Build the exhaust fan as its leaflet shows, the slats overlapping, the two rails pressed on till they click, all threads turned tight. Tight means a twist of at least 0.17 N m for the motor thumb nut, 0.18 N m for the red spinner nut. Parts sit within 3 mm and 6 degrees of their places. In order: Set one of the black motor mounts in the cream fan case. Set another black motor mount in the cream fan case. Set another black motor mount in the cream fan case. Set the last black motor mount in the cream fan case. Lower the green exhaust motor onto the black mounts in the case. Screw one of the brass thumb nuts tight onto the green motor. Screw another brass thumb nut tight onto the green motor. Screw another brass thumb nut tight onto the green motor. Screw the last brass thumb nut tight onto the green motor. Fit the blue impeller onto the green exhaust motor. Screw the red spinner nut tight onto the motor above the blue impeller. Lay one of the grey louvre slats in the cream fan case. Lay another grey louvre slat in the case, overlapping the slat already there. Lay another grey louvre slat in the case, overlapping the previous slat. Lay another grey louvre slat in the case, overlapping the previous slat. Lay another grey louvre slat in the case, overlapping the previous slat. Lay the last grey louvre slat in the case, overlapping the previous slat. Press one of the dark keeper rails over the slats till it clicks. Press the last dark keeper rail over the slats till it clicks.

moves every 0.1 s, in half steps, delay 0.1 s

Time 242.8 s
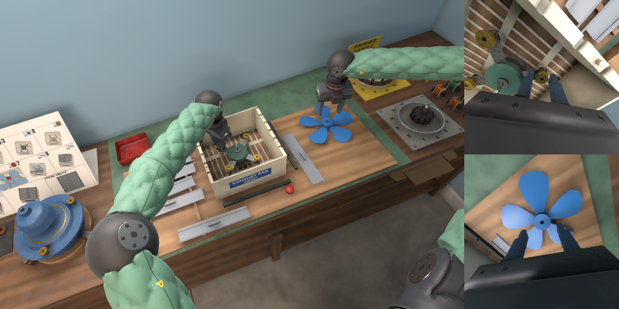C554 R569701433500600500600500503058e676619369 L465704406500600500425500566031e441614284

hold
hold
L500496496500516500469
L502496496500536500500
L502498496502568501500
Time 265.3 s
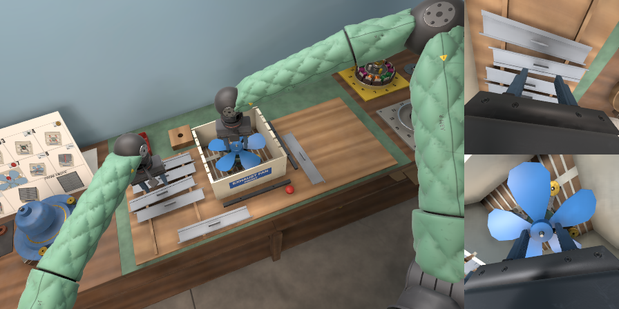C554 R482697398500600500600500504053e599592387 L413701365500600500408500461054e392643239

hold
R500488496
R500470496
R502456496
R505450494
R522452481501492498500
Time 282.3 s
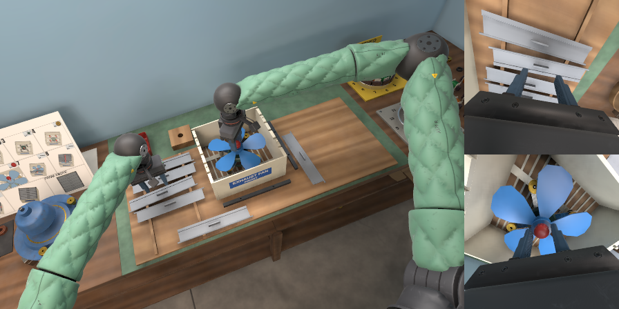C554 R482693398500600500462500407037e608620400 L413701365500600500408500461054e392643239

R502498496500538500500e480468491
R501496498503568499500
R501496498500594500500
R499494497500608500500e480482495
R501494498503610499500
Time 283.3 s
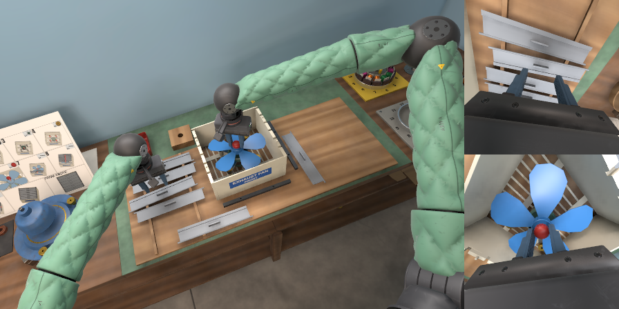C554 R482693398500600500406500533029e605606395 L413701365500600500408500461054e392643239

R502494496500610500500
R502494496500608500500e478486494
R502494496501604498500e477492498
R502494496501604498500
R502494496500608500500e473474487
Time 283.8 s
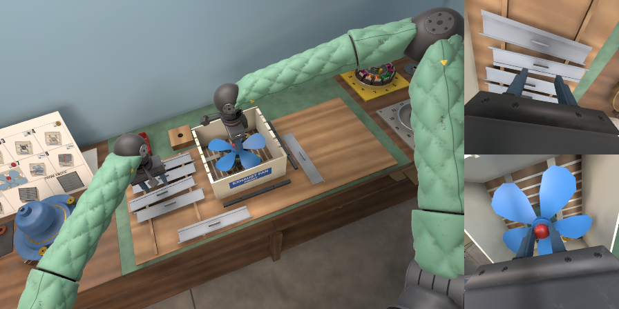C554 R482693398500600500479500598029e604600392 L413701365500600500408500461054e392643239

R502494496500610500500
R502494496501612498500e468468483
R502494496501610498500
R502494496500612500500
R502494496500614500500e461460475
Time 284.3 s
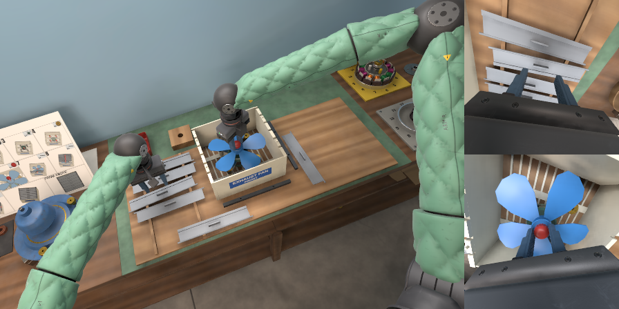C554 R482693398500600500572500569029e600590386 L413701365500600500408500461054e392643239

R502494496500610500500
R502494496500610500500
R500494496500612500500e451458468
R500492496500610500500
R500492496500612500500e449464468
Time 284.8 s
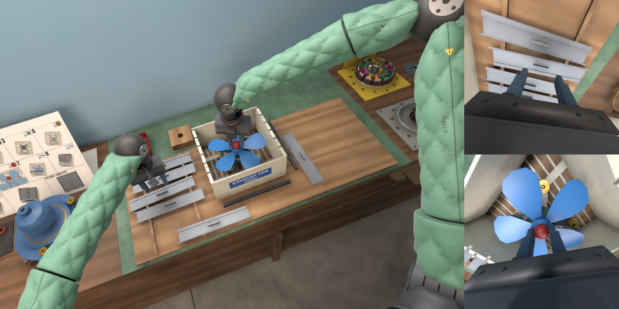C554 R482693398500600500596500473029e593577377 L413701365500600500408500461054e392643239

R500492496500612500500e464486483
R502492496501608498500e478504501
R502492496500576500500e483510508
R500492496500532500500e484510510
hold
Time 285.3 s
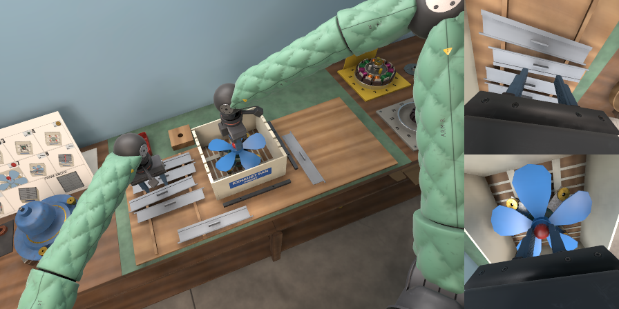C554 R482693398500600500535500406029e588571371 L413701365500600500408500461054e392643239

hold
R500494496500482500510e499532530
R500494496500462500508e517556550
R502494496500432500500
R503498499500404500500e516566551
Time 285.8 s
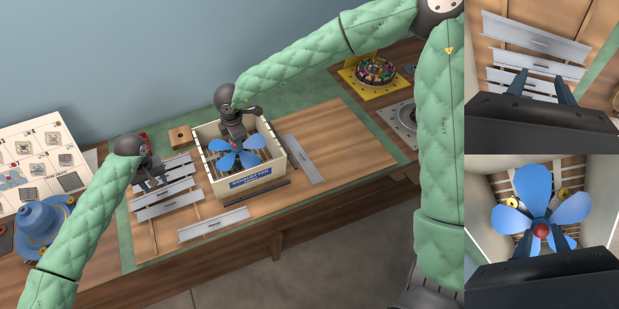C554 R482693397500600500544500410039e592575375 L413701365500600500408500461054e392643239

R501498498500392500500
R501500498500390500500e510562544
R500498496500388500500
R499496497500388500500e504556535
R499496497500386500500
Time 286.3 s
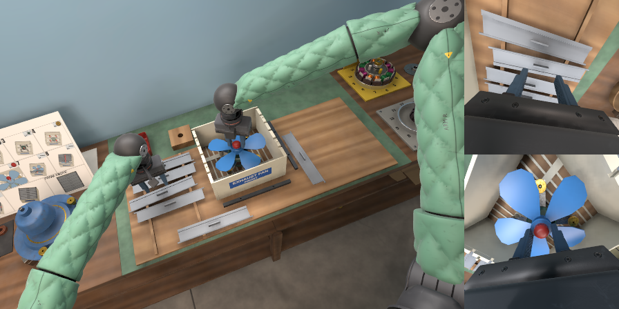C554 R482693397500600500599500485037e599589385 L413701365500600500408500461054e392643239

R501496498500388500500e500550529
R502496496500388500500
R502498496500392500500e495542524
R500496496500394500500e489526515
R499498497500398500500
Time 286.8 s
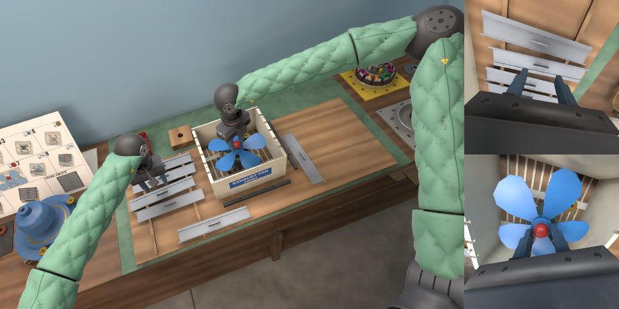C554 R482693397500600500562500578037e604600391 L413701365500600500408500461054e392643239

R499496497500394500500
R501496498500390500500e493536519
R501496498500392500500
R501498498500390500500e492534516
R500498496500388500500
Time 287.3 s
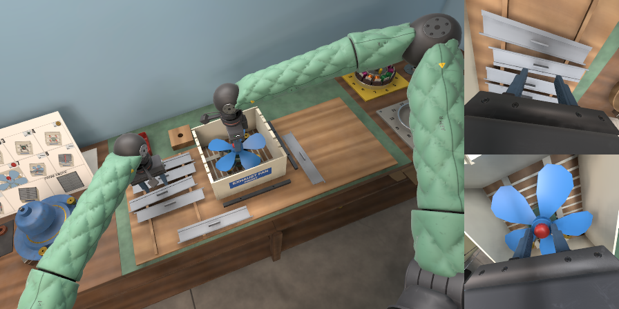C554 R482693398500600500468500595037e605606394 L413701365500600500408500461054e392643239

R500496496500388500500e491534516
R501494498500390500500
R501498498500390500500e491532514
R502498496500390500500
R502498496500388500500e488528512
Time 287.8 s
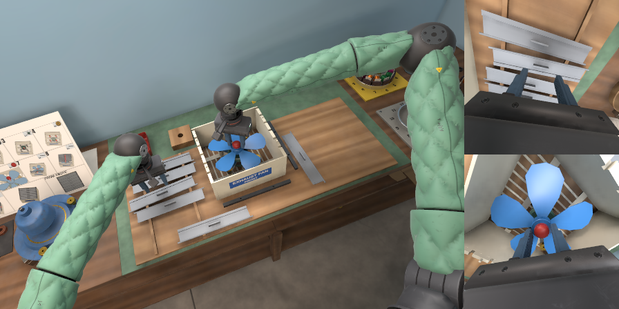C554 R482693398500600500402500520037e607613397 L413701365500600500408500461054e392643239

R499496497500388500500
R499496497501388498500e486526511
R501496498501388498500
R501498498500392500500e491524509
R499496497500426500500
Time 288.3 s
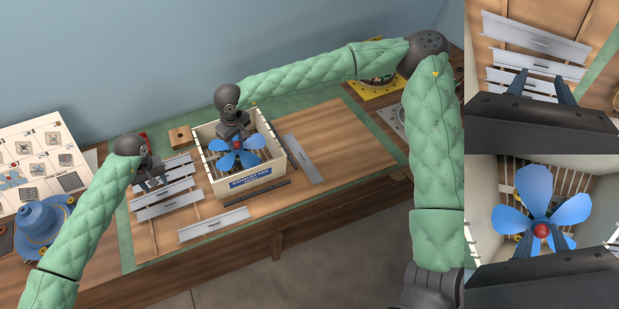C554 R482693398500600500434500425037e607619399 L413701365500600500408500461054e392643239

R502496496
R500496496500494500500
hold
hold
R501496498500516500463e484488497
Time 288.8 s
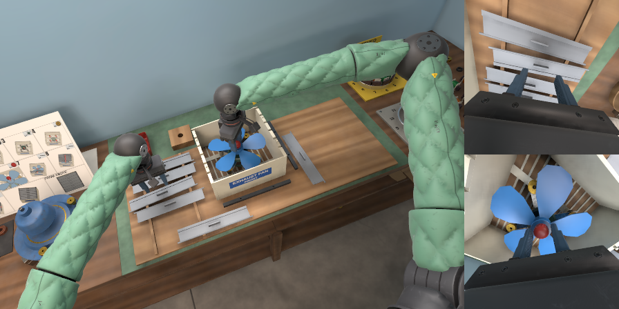C554 R482693397500600500462500407037e608620400 L413701365500600500408500461054e392643239

R501496498500538500500e480470491
R501494498500568500500
R500494496500594500500
R502494496502610501500e483480494
R500494496502610501500
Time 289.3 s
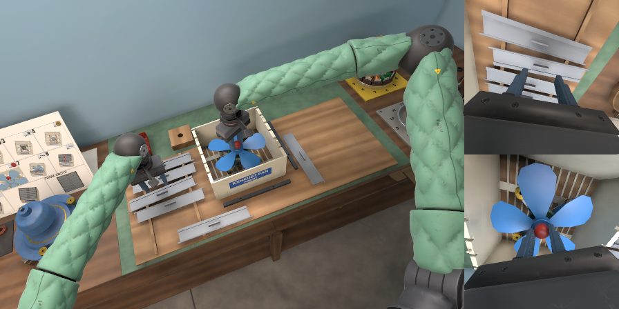C554 R482693398500600500424500436028e607613397 L413701365500600500408500461054e392643239

R502494496500612500500e478480494
R502494496500612500500
R502494496500610500500e477480492
R502494496500612500500
R502494496500612500500e476478491
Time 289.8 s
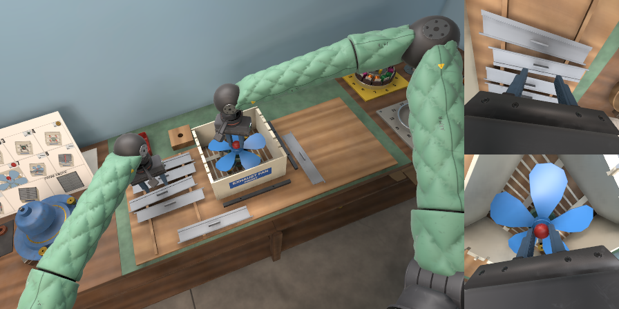C554 R482693398500600500406500533028e605606395 L413701365500600500408500461054e392643239

R502494496500612500500
R502494496500606500500e478486496
R502494496500602500500e478494499
R502494496500606500500
R502494496500608500500e473474487
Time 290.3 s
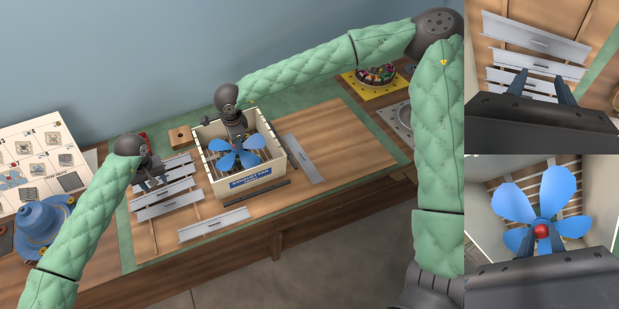C554 R482693398500600500479500598028e604600392 L413701365500600500408500461054e392643239

R502494496500612500500
R502494496501610498500e468468483
R502494496501610498500
R502494496500610500500
R502494496500610500500e462464478
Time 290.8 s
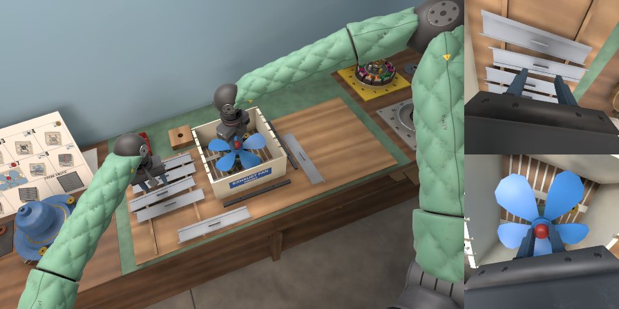C554 R482693398500600500573500568028e600590386 L413701365500600500408500461054e392643239

R502494496501612498500
R502492496501612498500e454460470
R500492496500610500500e451460468
R502492496500610500500e446458464
R502492496501610498500e447464467
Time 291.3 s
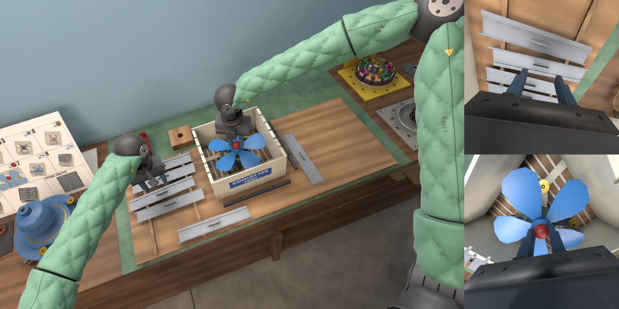C554 R482694398500600500596500472028e593577377 L413701365500600500408500461054e392643239

R502492496501610498500e463484485
R502492496500606500500e476502500
R502492496500574500500e481510507
R502492496500528500500e484512510
Re483512512
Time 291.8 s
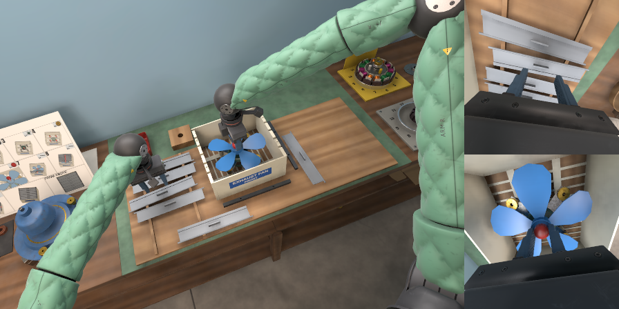C554 R482694398500600500535500406028e588571371 L413701365500600500408500461054e392643240

hold
R500492496500498500510
R500494496500486500509e496530527
R500494496500470500500e512552545
R501496498500440500500e520564553
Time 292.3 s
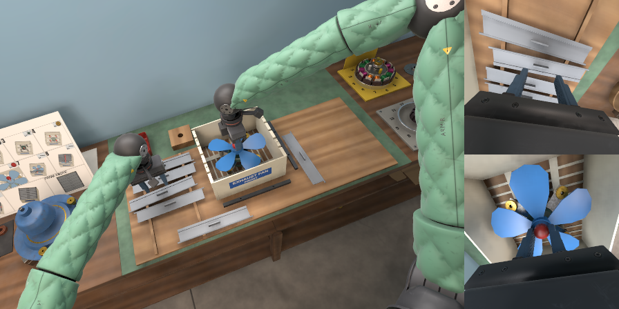C554 R482693397500600500535500406037e589572372 L413701365500600500408500461054e392643240

R500498500500412500500
R501498498501398498500e512560545
R500498496501394498500
R500498496500392500500
R501496498499396502500e506552534
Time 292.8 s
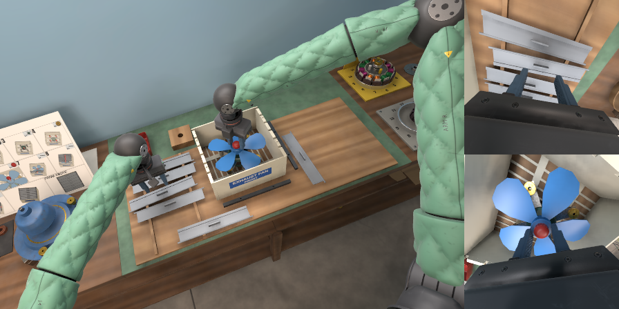C554 R482693397501600500592499460037e597586383 L413701365500600500408500461054e392643239

R501496498500392500500
R501498498500394500500e499550530
R500498496500392500500
R502496496500392500500e499546526
R501496498500396500500
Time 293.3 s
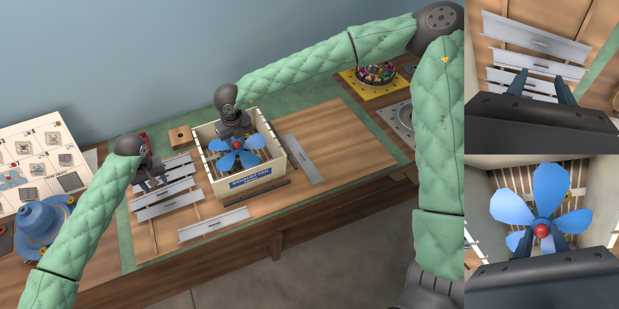C554 R482693397500600500584500555037e602597390 L413701365500600500408500461054e392643239

R501496498500400500500e490522513
R499496497500402500500
R500496496500398500500
R502498496500396500500e494536517
R501498498500394500500
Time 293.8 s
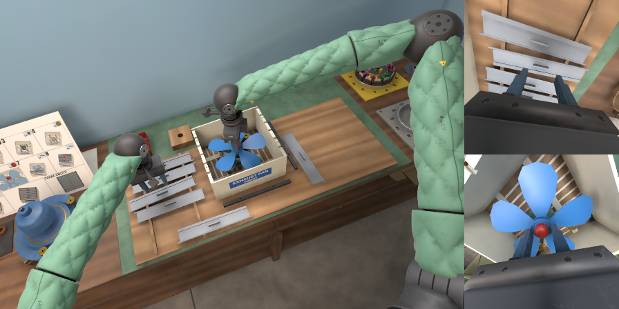C554 R482693397500600500502500600037e604603393 L413701365500600500408500461054e392643239

R501496498500392500500e492536516
R499496497500394500500
R500496496500394500500e489532515
R500496496500392500500
R501498498500392500500e490530513
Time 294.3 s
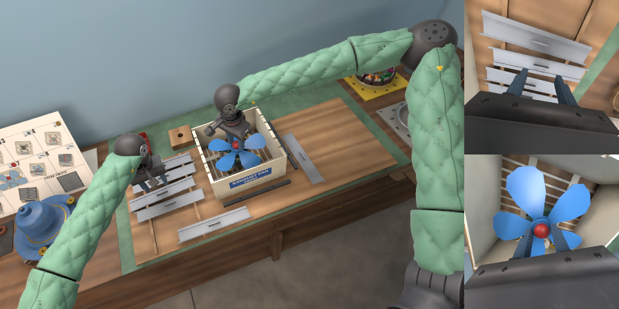C554 R482693397500600501418500557037e606611396 L413701365500600500408500461054e392643239

R501498498501394498500
R501496498501394498500e488526512
R500496496500394500500
R502498496498420499500
R501496498500466500500
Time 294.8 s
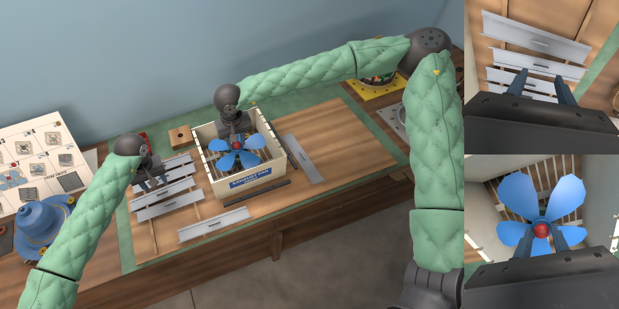C554 R482693397500600501408500460037e607616399 L413701365500600500408500461054e392643239

hold
hold
R499496497500516500463e481490498
R499496497500536500500e480472491
R502494496500566500500
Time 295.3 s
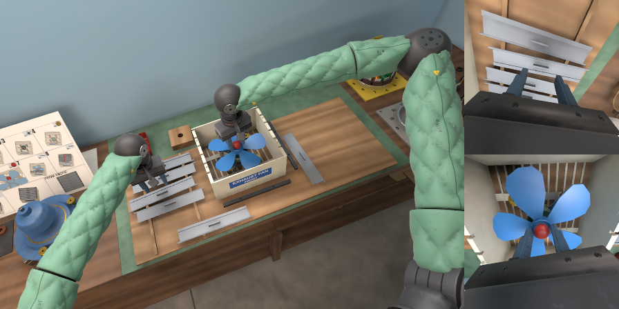C554 R482694398500600500413500451037e607616398 L413701365500600500408500461054e392643239

R502496496500592500500
R502496496500604500500
R502496496500608500500e481480493
R502496496500606500500
R502496496500600500500e477482494
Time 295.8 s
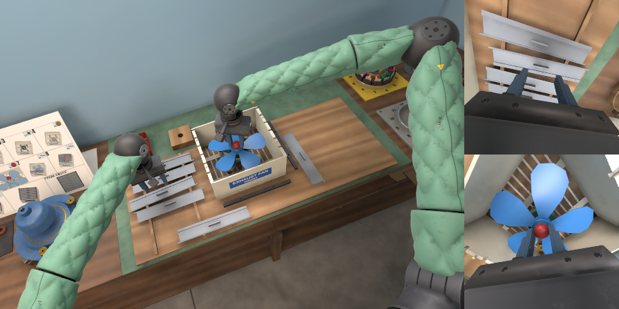C554 R482694398500600500405500530028e605607395 L413701365500600500408500461054e392643239

R500494496500576500500
R502494496500552500500
R502494496500538500500
R502494496501536498500e480498500
R502494496501534498500
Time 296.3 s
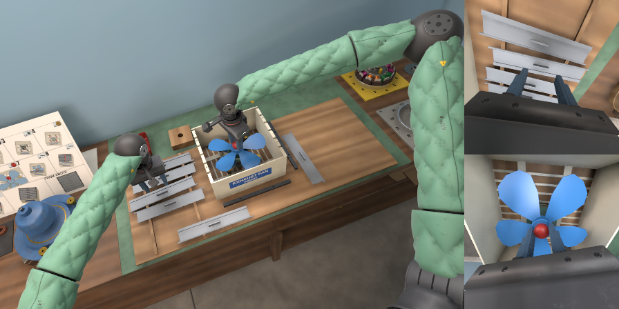C554 R482694398500600500443500582028e604602392 L413701365500600500408500461054e392643239

R502494496500540500500
R502494496502564501500
R502494496502590501500e476486495
R502494496500596500500e478494499
R502494496500592500500e476490495
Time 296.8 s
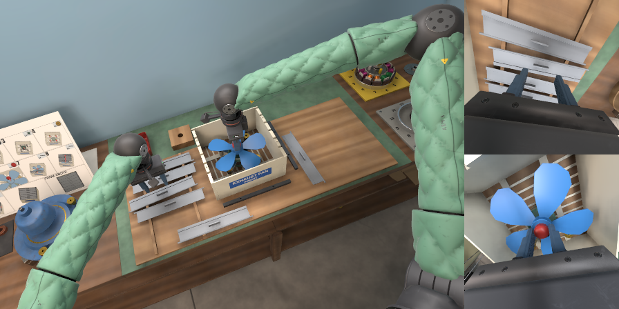C554 R482694398500600500492500600028e603598391 L413701365500600500408500461054e392643239

R502494496501562498500
R502494496501536498500
R502494496500522500500
R502494496500518500500
R502494496500518500500
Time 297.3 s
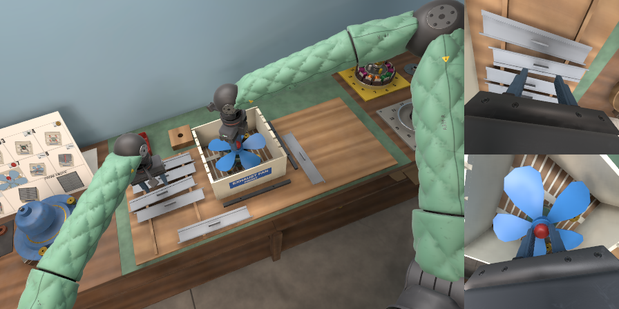C554 R482694398500600500544500590028e602594388 L413701365500600500408500461054e392643239

R502494496500520500500e480504504
R502494496500534500500
R502494496500548500500
R502494496500554500500
R502494496501554498500e474490495
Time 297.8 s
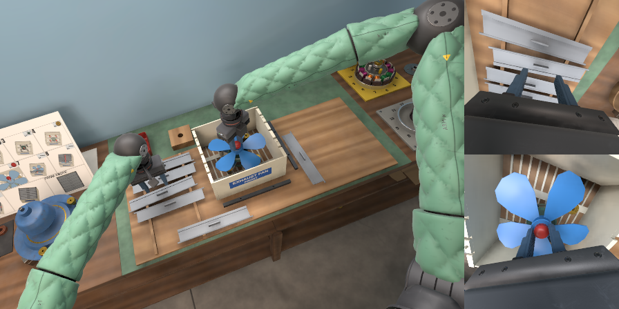C554 R482694398500600500568500574028e600591387 L413701365500600500408500461054e392643239

R502494496501540498500e482508505
R502494496500524500500
R502494496500520500500
R502494496501518498500e480504504
R502494496501518498500
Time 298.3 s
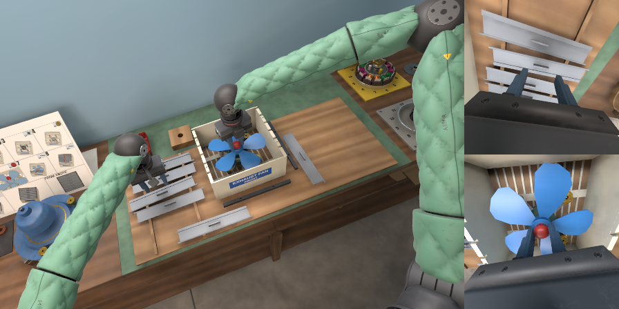C554 R482694398500600500589500546028e600589386 L413701365500600500408500461054e392643239

R502494496500520500500e489522515
R502494496500534500500e490526517
R502494496500546500500
R501496498500484500500e480504504
hold
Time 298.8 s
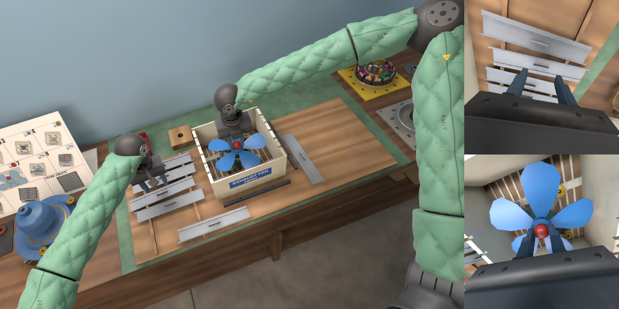C554 R482694398500600500598500521028e600591387 L413701365500600500408500461054e392643239

hold
hold
hold
R501496498500512500500
R501496498500522500500
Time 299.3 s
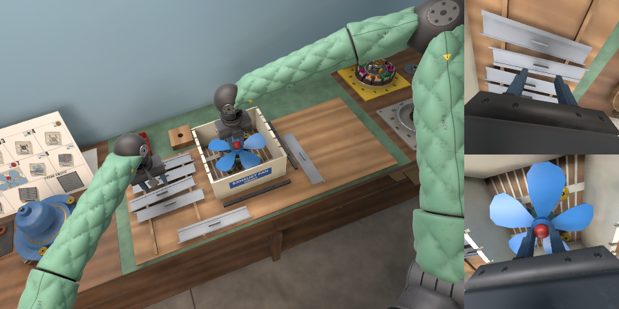C554 R482694398500600500594500535028e600591387 L413701365500600500408500461054e392643239

R501496498500518500500
hold
hold
R501496498502502501515
hold
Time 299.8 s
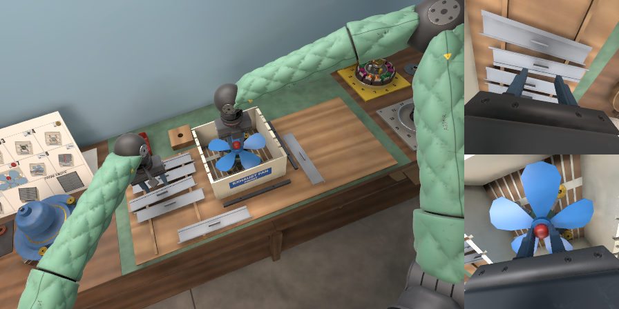C554 R482694398500600500597500526028e600590386 L413701365500600500408500461054e392643240

hold
hold
R500494496 L500498496
R500480496 L499510497
R502462496 L501526498
R503452497501498498500 L501544498
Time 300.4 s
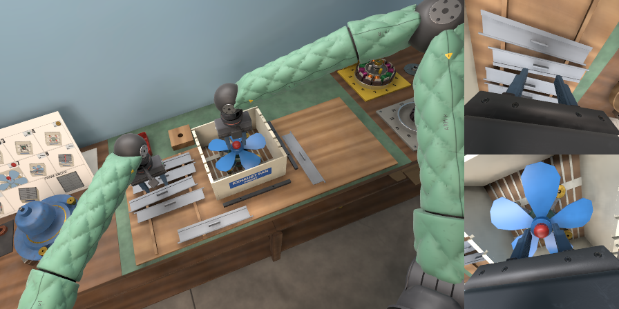C554 R482692398499600500597501525043e600589385 L413702365500600500408500461054e392644239

R512452499501494498500 L501552498
R537460501500476500500e534518507 L501546498
R569472503498458499500e569538517 L501530498
R599482506498440499500e595554517 L503512499
R616486507500428500500e612564514 L501502498500500500476
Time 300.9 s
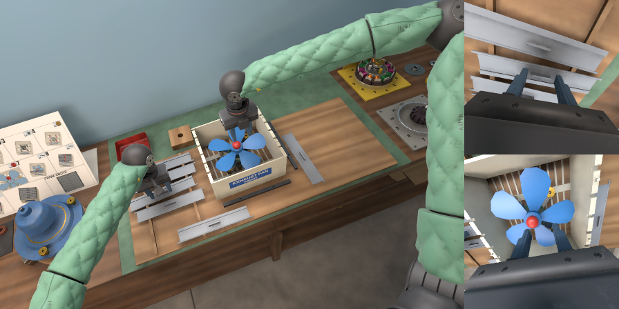C554 R490682398500600500591500541043e612590385 L413714365500600500408500461054e391650240

R622490508500424500500e618578510
R618492506501424498511e612586505
R620496507501422498500
R619498509501424498500
R617498510501428498500
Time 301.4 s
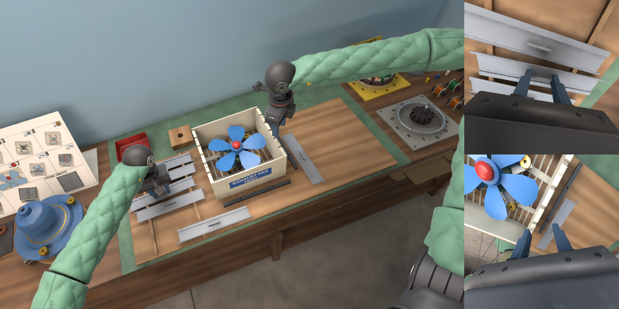C554 R522681401499600500543500590046e647613385 L413714365500600500408500461039e391651240

R609500508499432497500
R601502505499436497500
R592506505501442498500
R580510504501450498500
R556516504501464498500
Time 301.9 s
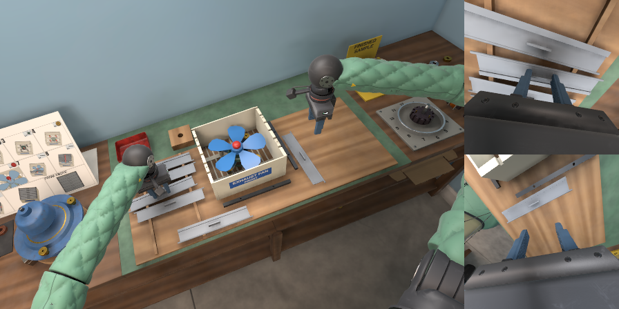C554 R550682403499600500482499598054e672653381 L413714365500600500408500461039e391651240

R532516502499480497500
R514508498
R504500495501498498500
hold
R501496498
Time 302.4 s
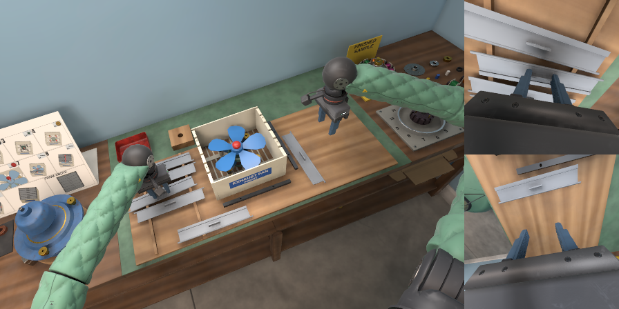C554 R558685404500600500464500593054e675671379 L413714365500600500408500461039e391651240

hold
hold
L503500497
hold
hold
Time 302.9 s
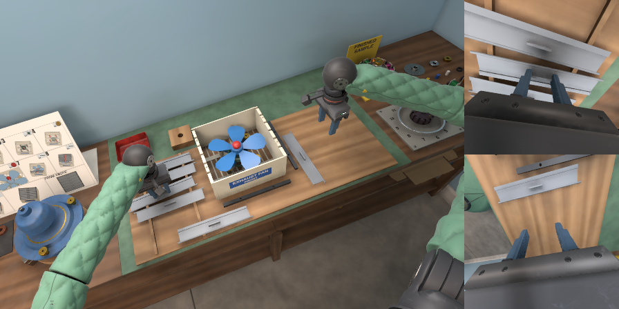C554 R558685404500600500464500593054e675671379 L413714365500600500408500461039e391651240

hold
L501482498
L501460498
L505426498500496500500
L512402497500486500500
L529390500500468500500e518448519
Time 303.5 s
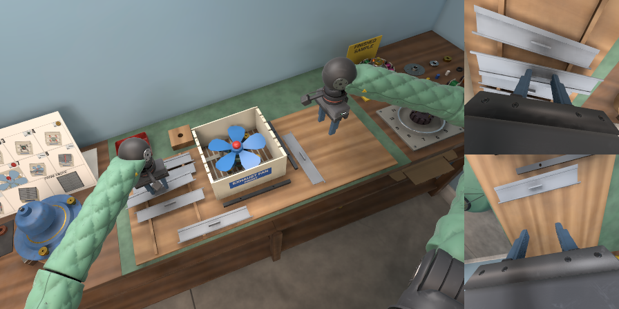C554 R558685404500600500464500593054e675671379 L414704365500600500409500459039e392647240

L547392504500448500500e524440524
L566412506500428500500e528446530
L576436506500414500500e529458533
L580458508501408498500e528466535
L580474508501408498500
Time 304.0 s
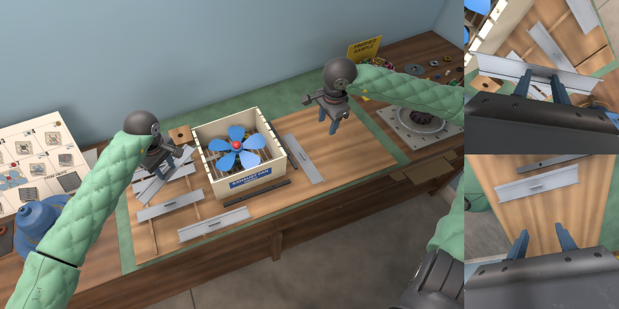C554 R558685404500600500464500593054e675671379 L430681367499600500450500413039e397631244

L579486505501408498500
L583490507500406500500
L583490507500404500500e536472541
L584492508503404499500e539466540
L584490508503402499500
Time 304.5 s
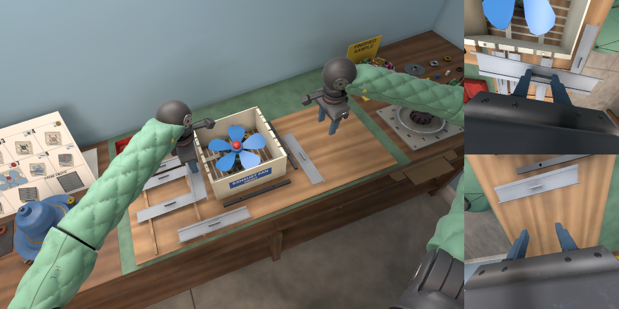C554 R558685404500600500464500593054e675670379 L452678370500600500535500406039e404622251

L586490509501402498500
L585492506500400500500
L586492509500400500500
L586492509501402498500e557460544
L584494508501402498500
